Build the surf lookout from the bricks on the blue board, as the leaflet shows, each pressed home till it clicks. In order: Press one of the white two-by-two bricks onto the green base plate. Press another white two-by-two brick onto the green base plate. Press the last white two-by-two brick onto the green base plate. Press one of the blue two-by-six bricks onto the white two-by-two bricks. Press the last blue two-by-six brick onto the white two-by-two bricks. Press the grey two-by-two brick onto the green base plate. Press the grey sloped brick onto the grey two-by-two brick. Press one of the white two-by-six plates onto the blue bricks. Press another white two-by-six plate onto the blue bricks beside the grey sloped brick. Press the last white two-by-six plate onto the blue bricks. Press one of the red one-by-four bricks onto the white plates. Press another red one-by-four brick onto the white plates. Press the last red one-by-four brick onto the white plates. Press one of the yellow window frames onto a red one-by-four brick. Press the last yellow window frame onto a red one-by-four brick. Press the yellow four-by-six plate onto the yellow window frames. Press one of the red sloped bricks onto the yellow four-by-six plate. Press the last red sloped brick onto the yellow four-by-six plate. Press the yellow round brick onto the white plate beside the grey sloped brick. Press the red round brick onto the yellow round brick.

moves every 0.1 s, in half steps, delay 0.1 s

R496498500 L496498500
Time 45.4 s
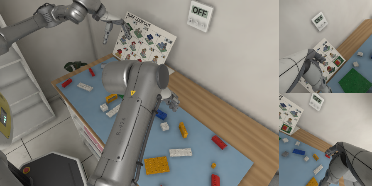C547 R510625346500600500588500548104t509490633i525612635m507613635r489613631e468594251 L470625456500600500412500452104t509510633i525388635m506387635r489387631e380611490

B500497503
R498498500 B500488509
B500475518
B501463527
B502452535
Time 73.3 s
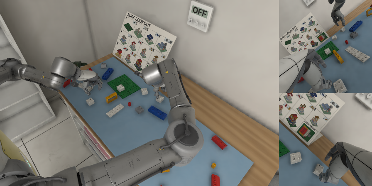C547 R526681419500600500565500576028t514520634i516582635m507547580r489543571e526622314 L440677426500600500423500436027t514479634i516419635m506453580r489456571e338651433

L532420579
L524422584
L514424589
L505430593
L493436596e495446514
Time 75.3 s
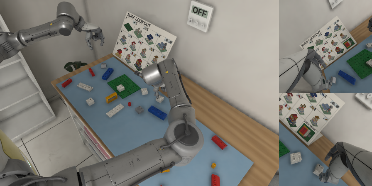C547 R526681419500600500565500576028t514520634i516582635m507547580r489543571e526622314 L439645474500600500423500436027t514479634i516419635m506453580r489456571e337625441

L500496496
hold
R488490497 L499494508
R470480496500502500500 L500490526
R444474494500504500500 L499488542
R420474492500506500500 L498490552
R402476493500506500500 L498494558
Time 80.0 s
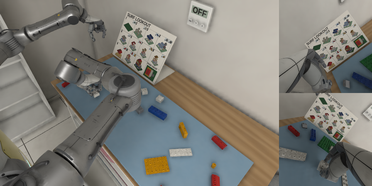C547 R442683427500600499579500562013t515530634i516571635m507548570r489545561e486613355 L439645494500600500423500436027t514479634i516419635m506453580r489456571e344623442

R568490585502502500500t503530489r500501499
R568494583t502530489
R559498570504502500500t502530489
R544504553t502530489
R526516532t502530489
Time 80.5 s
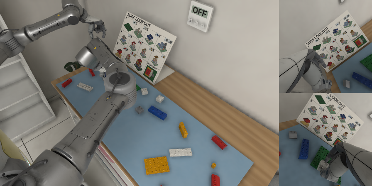C547 R459682447500600498580501560014t515530634i516571635m507548568r489546560e480614357 L439645494500600500423500436027t514479634i516419635m506453580r489456571e344623442

R511526511t502530489
R502524500t502530489
Rt502530489
Rt502530489
R500496496t502530489
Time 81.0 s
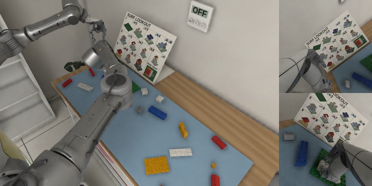C547 R461686451500600499580500560014t515530634i516571635m507548568r489546560e479616358 L439645494500600500423500436027t514479634i516419635m506453580r489456571e344623442

Rt502530489
R500500496t502530489
R500502496500500498500t502530489
R500504496t502530489
R500504496t502530489
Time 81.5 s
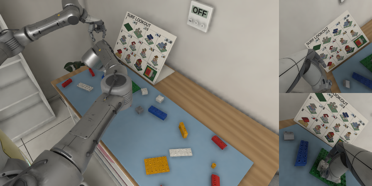C547 R461687451501600500580500560014t515530634i516571635m507548568r489546560e479616358 L439645494500600500423500436027t514479634i516419635m506453580r489456571e344623442

Rt502530489
R500500498t502530489
R498498498t502530489
R496498496t502530489
Rt502530489
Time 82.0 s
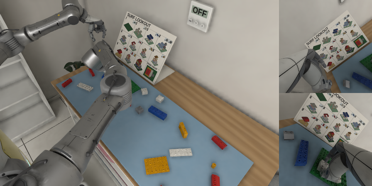C547 R461688451501600500580500560014t515530634i516571635m507548568r489546560e478617358 L439645494500600500423500436027t514479634i516419635m506453580r489456571e344623442

R500498494t502530489
R502498494t502530489
R504498496t502530489
R502502498t502530489
R500508498t502530489
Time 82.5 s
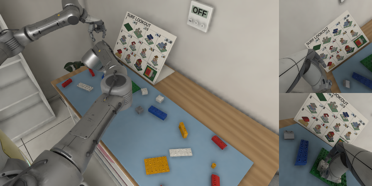C547 R461688450501600500580500560014t515530634i516571635m507548568r489546560e479617358 L439645494500600500423500436027t514479634i516419635m506453580r489456571e344623442

R498514498t502530489
R498520498t502530489
R500520496500498500500t501529489
Rt501530489
Rt501529489
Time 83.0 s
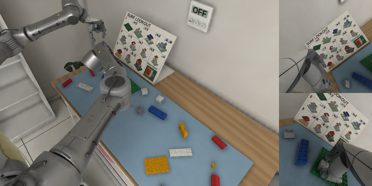C547 R461689450501600500580499561013t515530634i516571635m507548568r489546560e478618358 L439645494500600500423500436027t514479634i516419635m506453580r489456571e344623442

Rt503530490
Rt503527491i505473490
R498508498t501512497i502488497
R498502496t500499500i499500500e496512502
R498500498i499501500
R498500496i500501500
Rt500500499
Rt500499500i500501500
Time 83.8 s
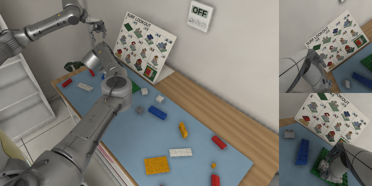C547 R461689451501600500580499561017t515528634i517574635m507548568r489546560e479618358 L439645495500600500423500436027t514479634i516419635m506453580r489456571e344623442

Rt499494500i500505500m500499502r500499502
Rt499492501i500509500m500499506r500499506
Ri500507500m500498508r500499506
Ri500502500m500499508r500499506
Rt500499500m499500506r500499505
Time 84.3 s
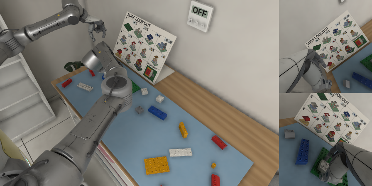C547 R461689450501600500579499561028t514520634i517582635m507547575r489545566e479618358 L439645494500600500423500436027t514479634i516419635m506453580r489456571e344623442

R500496496r500499504
R500482496r500499503
R500462496
R511452483m500500501 L511496487500504500500
R525452464 L526496474500512500500
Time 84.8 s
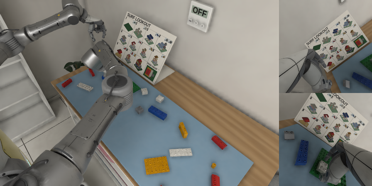C547 R461684450501600500579499561028t514520634i517581635m506547579r489543571e481615357 L439645494500600500423500436027t514479634i516419635m506453580r489456571e344623442

R542456441 L549496453500522502500
R558458424 L569496439500530502500
R565462412 L579498430500534500500
R567464409e589482434 L582502426500536498500
R565464408 L582508424500536498500
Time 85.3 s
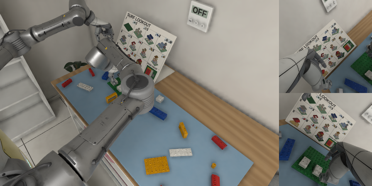C547 R474674433501600501579498561028t514520634i517581635m506547580r489543571e503607343 L455645481499600500410499455027t514479634i516419635m506453580r489456571e355625442

R567464409 L584512424500538500500
R567466409 L584516424500538500500
R569470407 L584518426500536500500
R569472407 L580524426500536498500
R569476405 L580528426500536498500
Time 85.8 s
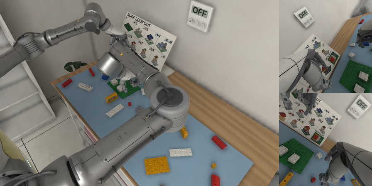C547 R491666410501600501579498561028t514520634i517581635m506547580r489543571e522600321 L476650462499600500401499487027t514479634i516419635m506453580r489456571e372627440

R567480405 L577532427500536500500
R569486405498500502500e548498397 L579536428500536500500
R567490409e539498399 L579538430500534498500
R565496412 L577542431500534498500
R551498430 L573544433500534498500
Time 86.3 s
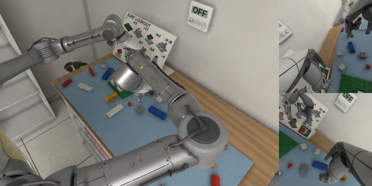C547 R508662387501600500579499561028t514520634i517581635m506547580r489543571e534597294 L497659444499600500402499520027t514479634i516419635m506453580r489456571e392631433

R534502450 L571548433500534498500
R516502473 L571550433500532500500
R505500490 L571550437500532500500
R500498498 L567552439500530498500
L562548442500528498500
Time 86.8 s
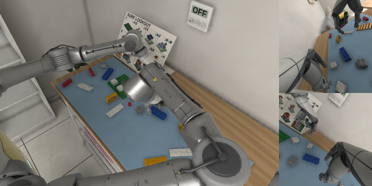C547 R515662378500600500579500561028t514520634i517581635m506547580r489543571e535597286 L516672427499600500412499548027t514479634i516419635m506453580r489456571e414632419

L548540453502522498500
L531530466502516498500
L511518483
L500506494
hold
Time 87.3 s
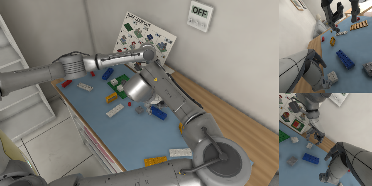C547 R515662378500600500579500561028t514520634i517581635m506547580r489543571e535597286 L526681418500600500420500561027t514479634i516419635m506453580r489456571e425630409

L496498500500500500500
hold
L496496498
hold
L494496500
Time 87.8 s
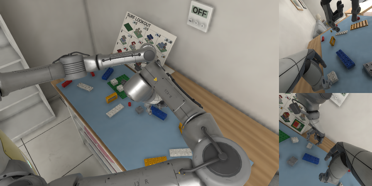C547 R515662378500600500579500561028t514520634i517581635m506547580r489543571e535597286 L527681418499600500420500561027t514479634i516419635m506453580r489456571e425630408

hold
R496498502 L492496501
L490496501
hold
R496498500
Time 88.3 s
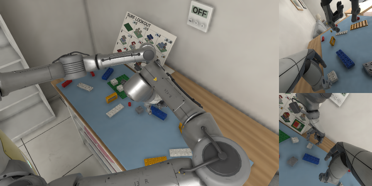C547 R515662378500600500579500561028t514520634i517581635m506547580r489543571e535597286 L526681419500600500420500560027t514479634i516419635m506453580r489456571e424630409

hold
hold
L496508498
L496528498
L496540498t501497500i500504500
L496540496t501496500i500505500
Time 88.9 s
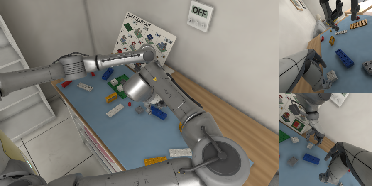C547 R515662378500600500579500561028t514520634i517581635m506547580r489543571e535597287 L526685419499600500420500561027t514479634i516419635m506453580r489456571e425632407

L496526496t501496500i500505500
L494510498t501496500i500505500
Li500505500
L494496498500500498500t500497500
Lt500497500i499505500
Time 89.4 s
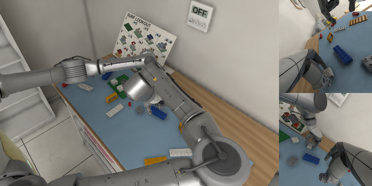C547 R515662378500600500579500561028t514520634i517581635m506547580r489543571e535597287 L526690418500600500420500561018t515474634i517426636m507453580r489456571e426634406

Lt501497500i500505500
L492488501t500495499i500506498
L490472503t501483496i502517495m500500497r500500497e497482510
L473462516500502500500t502472491i504526490
L449460534500506500500t503470489i505528488m500500496r500500497
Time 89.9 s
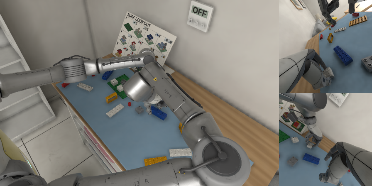C547 R515662378500600500579500561028t514520634i517581635m506547580r489543571e535597287 L525687419500600500420500561015t515472634i516430635m507453578r489456570e423632410

L426466553500508500500t503469489i505529488m500500497r500500497
L413472564498510500500t503469489m500500497r500500497
L407480569498512500500t503470489m500500497r500500497
L405490571498512502500t503470489i496529487m500500497r500499497
L404498573500512502500t504471489m500500497r500499497
